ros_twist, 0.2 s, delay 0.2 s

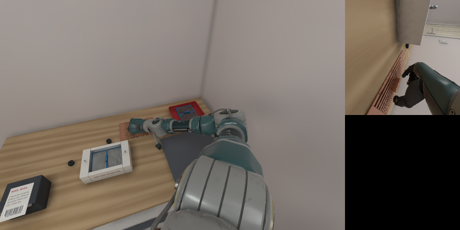R 525 -535 31, 54 -62 -57, 75 66 0, 38, tips 15 10 125, 15 83 125, 7 44 74, -10 40 66, -21 39 59. Base. Head -64 44. Camera 87 -80 692, 31 -65 -69, -90 -43 0

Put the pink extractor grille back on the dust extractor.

twist: {linear: {x: 0.000, y: 0.000, z: -0.003}, angular: {x: 0.00, y: 0.00, z: 0.00}}
gripper: {position: 0.031}
thumb: {thumb_x: 0.000, thumb_y: 0.006, thumb_z: 0.000}
index: {index_x: 0.000, index_y: -0.013, index_z: 0.000}
middle: {middle_x: 0.000, middle_y: 0.000, middle_z: 0.000}
ring: {ring_x: 0.000, ring_y: 0.000, ring_z: 0.000}
little: {little_x: 0.000, little_y: 0.000, little_z: 0.000}
cmd_vel: {linear: {x: 0.000, y: 0.000}, angular: {z: 0.00}}
head: {pan: 0.00, tilt: 0.00}
